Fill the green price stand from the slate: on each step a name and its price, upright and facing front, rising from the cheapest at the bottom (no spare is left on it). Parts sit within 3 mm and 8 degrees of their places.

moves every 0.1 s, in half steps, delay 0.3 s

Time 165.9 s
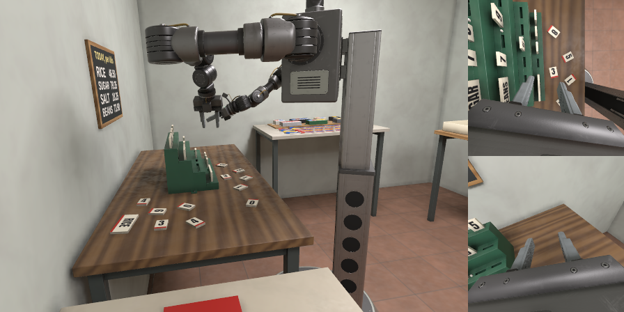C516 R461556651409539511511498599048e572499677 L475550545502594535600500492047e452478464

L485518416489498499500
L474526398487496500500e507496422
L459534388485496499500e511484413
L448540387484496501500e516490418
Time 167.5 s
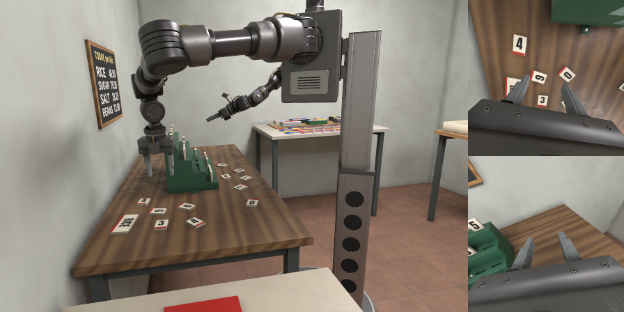C516 R461556651409539511511498599048e572499677 L432582473501600505600499502063e461486424

L443556459496498503500
L453550469
L466542482499500502500
L476536490
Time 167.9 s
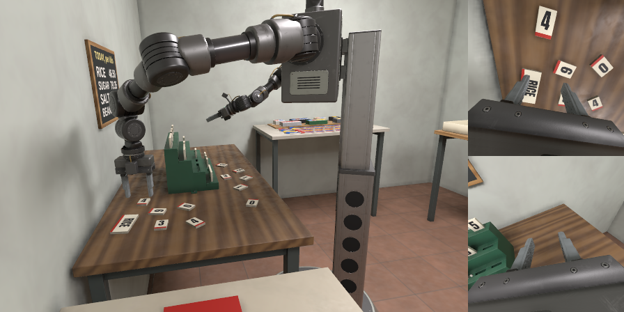C516 R461556651409539511511498599048e572499677 L418594461501600500600499503063e459493429

L487526495
L494518499
L496508498
hold
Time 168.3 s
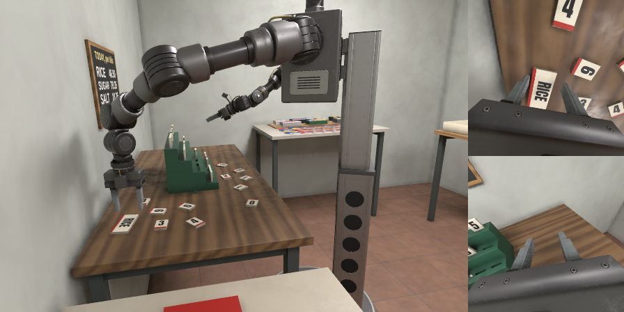C516 R461556651409539511511498599048e572499677 L413602458500600500600500503063e458498435

hold
hold
R502498492498500499482 L500512500
R503498481496502498500 L499524502
R507496465486504497500 L500530500
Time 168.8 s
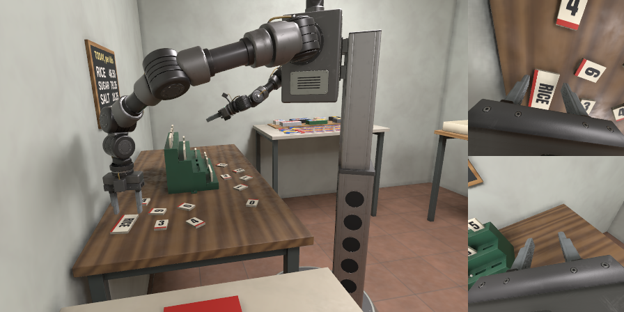C516 R461556651409539511511498599048e572499677 L412603458500600500600500503063e458499436

R512498452472506492500 L500522500500500500480
R514498442462508487500 L501512498
R517496437454512485500
R518496435448514482500 L500492500
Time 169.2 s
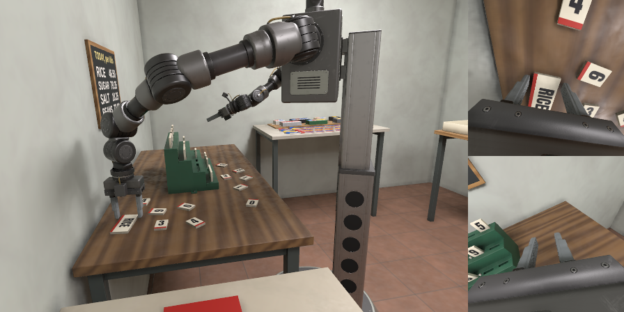C516 R462556644410543509513508599030e571499677 L412608458500600500600500503063e458502439

R517498437448516479500 L504482502
R516498439449518478500e464472495 L507464504
R516498439449520476500e457472491 L515452506
R516500439452522475500e452474488 L524444515504494502500
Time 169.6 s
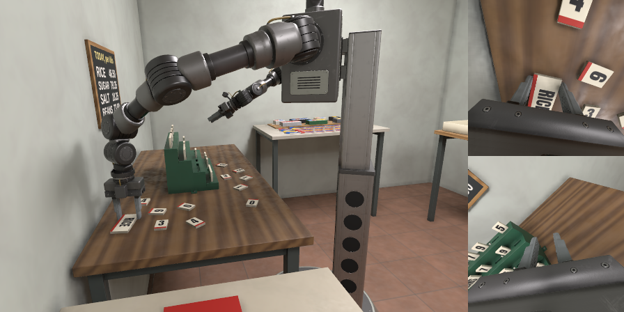C516 R466555631416555500525538589030e567496677 L412607458500600500600500503051e458502438

R518500439453524473500e452476488 L538446527505484503500e511460449
R518500439453526473500e449472485 L549452539513470505500
R519500438454528471500e448474484 L556458548520458506500
R521500434454530467500 L562466555527446505500
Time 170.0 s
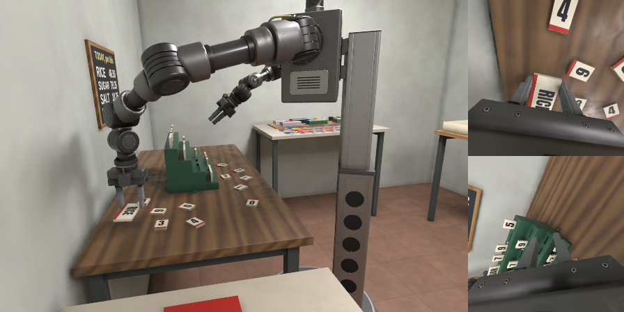C516 R469555618426567491546560566030e558490675 L417597461498600502600501508051e460494429

R520498431455532465500 L565472561531438505500
R521500430454536462500 L568476565536432501500
R522500428455538461500 L568478565539430498500
R523502426457542457500 L567482567544430494500
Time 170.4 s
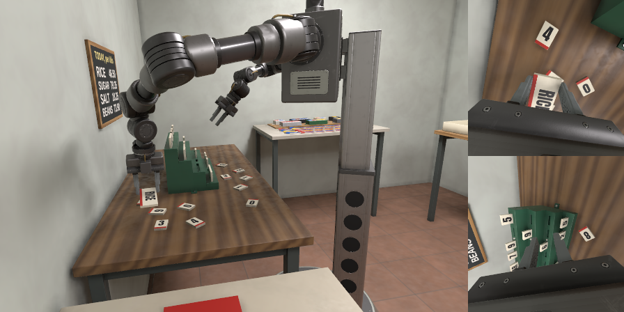C516 R473555605439577481570563533030e547486671 L429589472491598517590501543051e466493415

R524502424459544454500 L567484567545430492500
R525502418461546450500e438482459 L569488567549430487500
R526502416462548448500 L569488566551432484500
R528502413467550447500 L566490564551438479500
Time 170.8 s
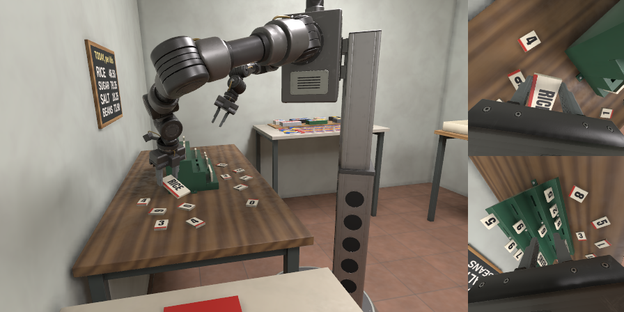C516 R478555590456585471590544493030e536483664 L443585486480591537559481578051e475498405

R528506411470550441500 L564492563552442478500e532540483
R529506407475552440500 L563494560551448475500e531546489
R529510405478552439500 L561494557550452474500
R532512399482552439500 L557494555548456473500
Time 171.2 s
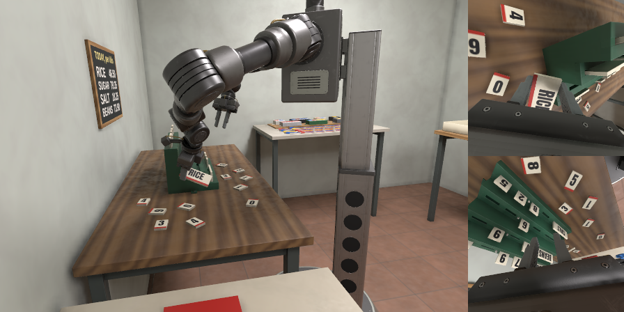C516 R483556572478590461590503455030e524482654 L457583499470577556516446582051e482505400

R532518399489548440500 L555496554548462473500
R529524405492540451500 L553498550543468475500
R525530414495530461500 L550498547539472477500
R518532435498518478500 L543498538530478482500
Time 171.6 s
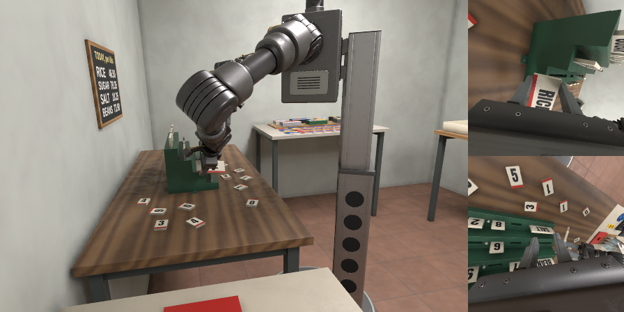C516 R489559552502589454560462430030e512488640 L469582510464562570480422559051e488518400

R513532453500508491500e483522459 L539498534524484485500
R509526471e491516475 L527498526515492492500
R504518484500500500500e496510487 L518500516
R501508494e500508496 L507500508
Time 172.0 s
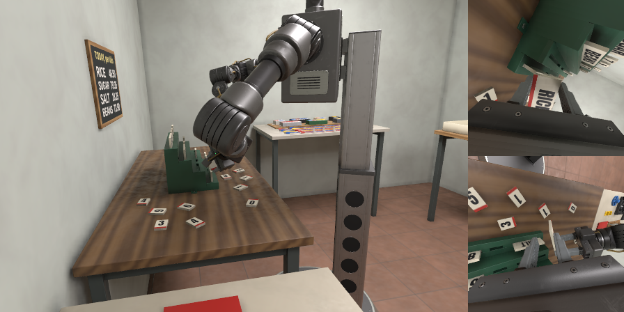C516 R493565538511587451541451423030e507495628 L478581518460551576460415535051e495530404

L503500504
hold
hold
R500500500
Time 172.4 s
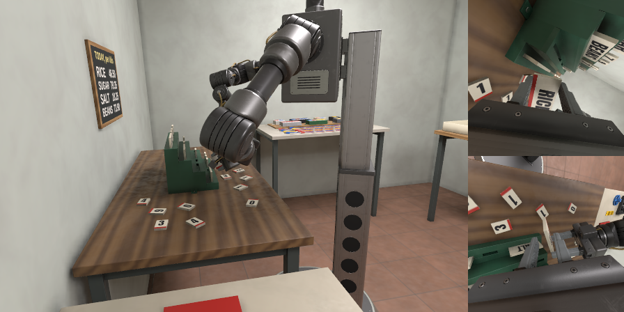C516 R494567536511587451541451423030e506497626 L480581521459549577459415532051e497533405

R501504498
R504512493
R505522487
R507530483
R504530484
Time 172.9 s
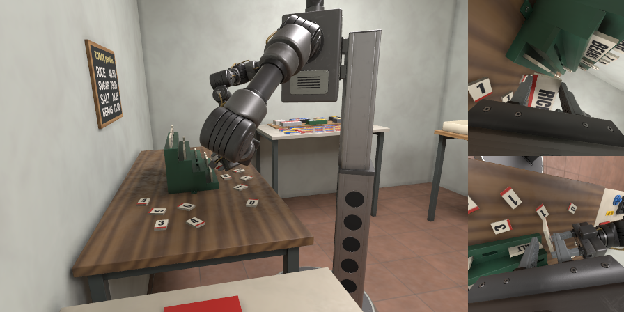C516 R494568535511587451541451423030e506498626 L480581521459549577459415532051e497533405

R505522487
R502514492500500500470
hold
hold
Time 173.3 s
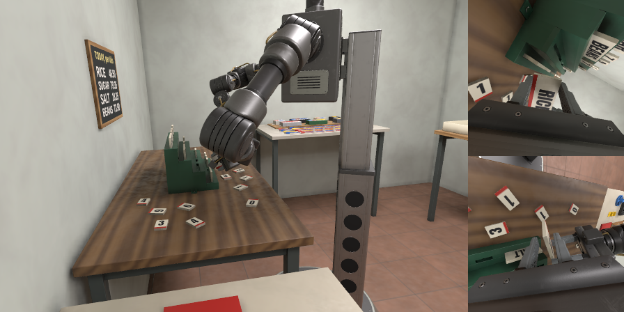C516 R495574532512587451541451423030e506502623 L480581521459549577459415532051e497533405

hold
hold
hold
L502500501500500500511
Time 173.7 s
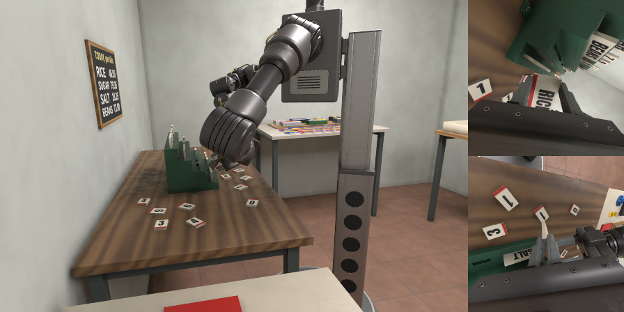C516 R495575531512587451541451423007e506503622 L480581521459549577459415532051e497533405

hold
hold
hold
L502498496
L505494491
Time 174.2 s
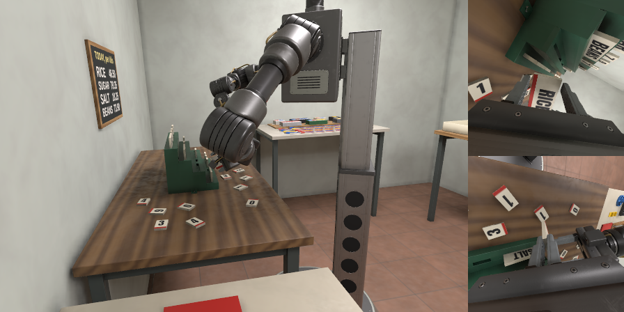C516 R495575531512587451541451423007e506503622 L480581521459549577459415532062e497533405

R498502504 L508486480
R493504510499500502500 L511478465
R481506519499492506500 L491476457495500506500
R466504525501480516500 L452484459485502515500
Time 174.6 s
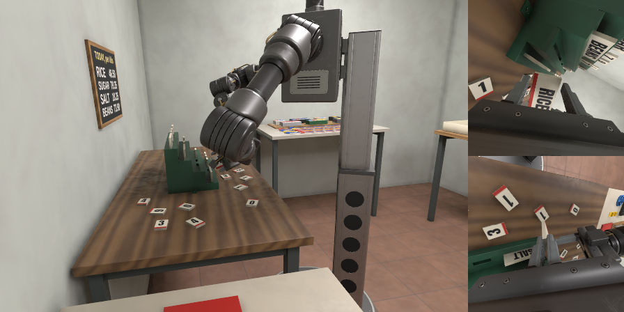C516 R495575532512587451541451423007e506503622 L481580519459549577459415532062e497532403

R452500527502466530500 L420492467480504521500
R444496525504452540500 L412500479479506523500
R439492522506438548500e484452492 L423504487481504519500e467472507
R439490518509430552500e482446484 L438504493485502515500
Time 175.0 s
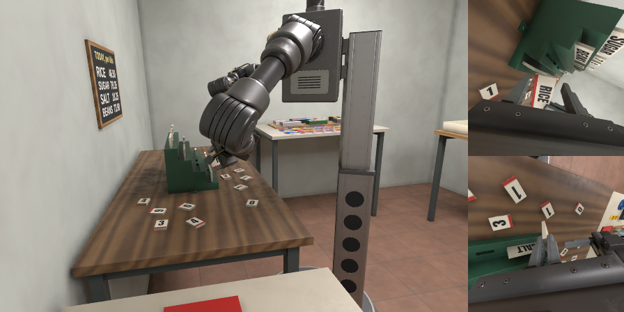C516 R489576536508588453556457429007e506500624 L474577511456551574467414540062e496523398

R439488513512428554500 L457502496491502509500
R440490511515428553500 L471502499495502506500
R441492510515432549500 L485500499
R445496510515440540500
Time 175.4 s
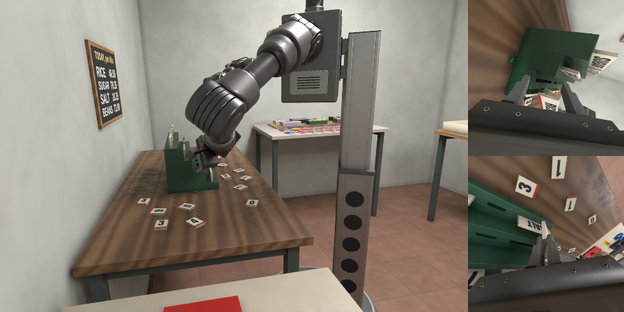C516 R476574540497591459592487464007e503490621 L460577509452554569477416549062e490519399

R452502506515450532500
R460512504512462524500
R468516501507476517500
R480516503503490508500e497500489
